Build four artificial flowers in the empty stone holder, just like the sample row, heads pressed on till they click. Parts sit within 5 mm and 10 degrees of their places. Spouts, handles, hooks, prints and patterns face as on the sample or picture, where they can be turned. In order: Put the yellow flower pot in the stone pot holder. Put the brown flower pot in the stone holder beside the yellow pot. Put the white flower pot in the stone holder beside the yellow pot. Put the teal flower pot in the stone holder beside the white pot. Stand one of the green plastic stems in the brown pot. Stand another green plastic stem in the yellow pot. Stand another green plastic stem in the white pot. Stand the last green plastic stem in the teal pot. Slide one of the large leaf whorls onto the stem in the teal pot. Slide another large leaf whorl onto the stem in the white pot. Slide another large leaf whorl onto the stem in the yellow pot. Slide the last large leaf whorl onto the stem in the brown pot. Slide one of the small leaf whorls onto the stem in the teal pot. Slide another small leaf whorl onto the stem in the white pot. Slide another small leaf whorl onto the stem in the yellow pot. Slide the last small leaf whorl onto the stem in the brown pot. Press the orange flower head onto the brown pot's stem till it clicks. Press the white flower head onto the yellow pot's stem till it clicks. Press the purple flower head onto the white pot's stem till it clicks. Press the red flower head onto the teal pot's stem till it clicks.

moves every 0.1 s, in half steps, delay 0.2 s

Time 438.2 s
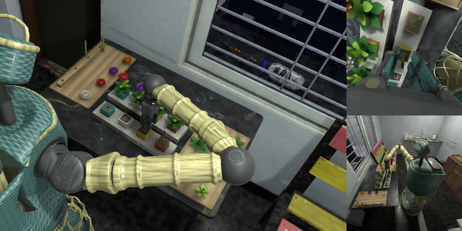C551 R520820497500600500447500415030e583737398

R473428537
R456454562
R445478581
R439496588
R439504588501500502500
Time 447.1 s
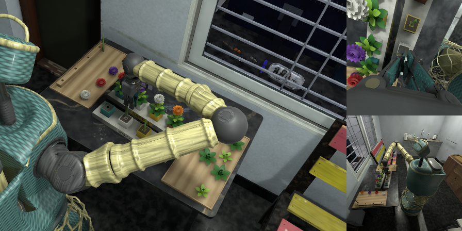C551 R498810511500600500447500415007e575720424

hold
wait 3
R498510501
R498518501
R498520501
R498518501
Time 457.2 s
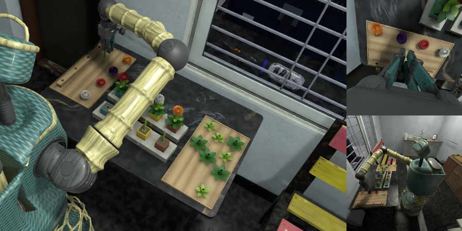C551 R465809591500600501447501415007e533722496

R519490397
R519488397
R519490397
R519494397
R517498398
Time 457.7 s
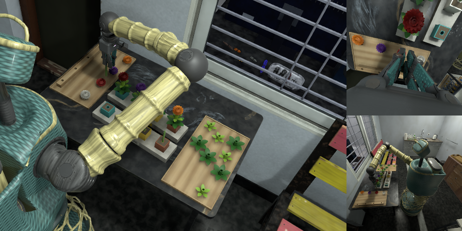C551 R470806563500600501447501415007e547714477

R517502398
R517508402
R516516411
R514518434
R508518459
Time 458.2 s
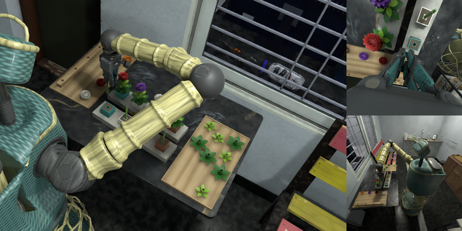C551 R474806535500600501447501415007e558711457

R502512481
hold
hold
hold
hold
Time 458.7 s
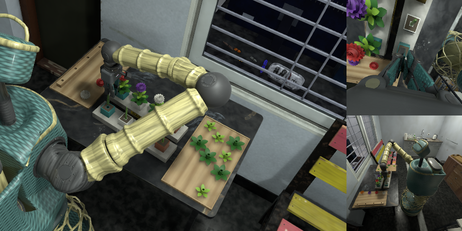C551 R476810525500600500447500415007e562712451

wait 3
R500510500
R500518500
R499520503
R499518503
R500518500
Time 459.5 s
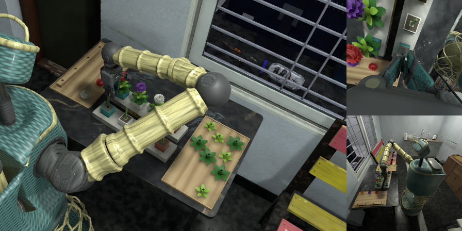C551 R476812525500600500447500415007e562713451

R499518498
R498524501
R498532501
R500534500
R500532500
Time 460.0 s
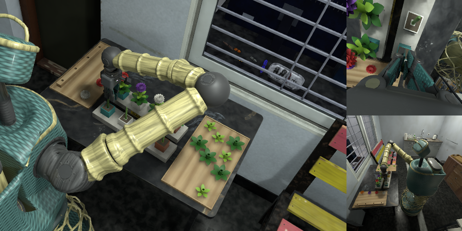C551 R476818525500600500447500415007e562715454

R500526500
R500518500
R500510500
hold
hold
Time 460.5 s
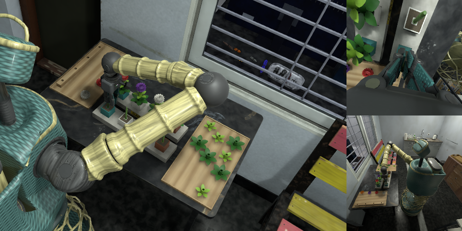C551 R476825525499600500447500415007e562718457

R500506500500500500523
hold
hold
hold
hold
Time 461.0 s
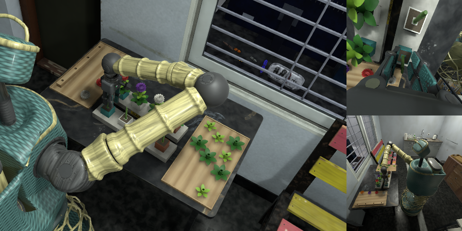C551 R476826525499600500447500415030e563718457

hold
hold
R500482500
R500462500
R500436500
R501416497500502500500
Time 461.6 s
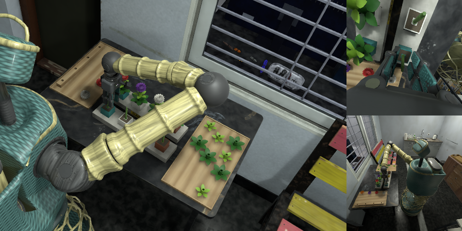C551 R477823525499600500447500415030e563718456

R519410489
R542416481500504500503e521484426
R565438470500504500500e534504412
R584466461499504498500e542520404
R593486457497504499500
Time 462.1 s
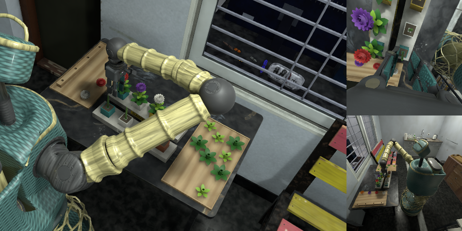C551 R483801522499600501445500417034e564710443

R598496455497504499500
R598502455499504498500
R597506457499506498500
R597508457
R597510457499504498500
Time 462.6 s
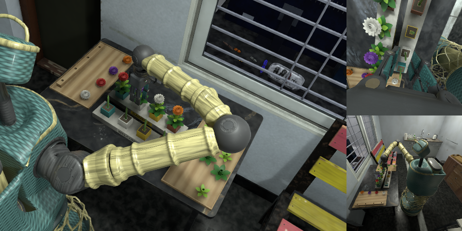C551 R509798509499600500442500419033e575719415

R598512459499504498500
R599516461499504498500
R600520463499506498500e513566423
R599524467
R598532470499504498500
